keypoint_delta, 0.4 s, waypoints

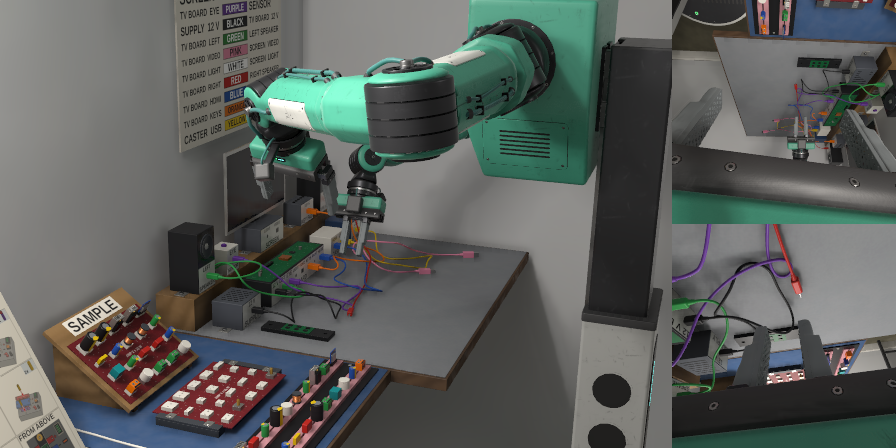R 42 675 2050, -16 87 -47, 94 0 -34, 27. L -55 414 1523, 15 86 49, -89 -10 45, 110. Base. Camera 803, 0 29 96, 100 -1 0

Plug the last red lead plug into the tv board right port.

R491553445514499489517499502 L500500500 B500500500
